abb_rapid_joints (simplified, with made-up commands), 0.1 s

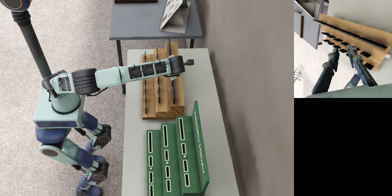R joints 52 47 72 85 -6 69 -20, 554 91 303, -1 63 -77, 52 -66 -55, 26. Torso joints 342. Base. Camera 447 -860 1310, 0 61 -79, 100 -1 -1
MoveAbsJ [51.8,47.5,72.0,84.6,-6.0,69.5,-20.2], v10, fine, tool0;
g_MoveTo 26.2;
Set_torso [342.2];
Set_base [0.0,0.0,0.0];

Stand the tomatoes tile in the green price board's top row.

MoveAbsJ [46.1,48.1,72.0,82.4,-13.2,70.4,-29.7], v300, fine, tool0;
Set_base [-0.1,0.2,0.0];
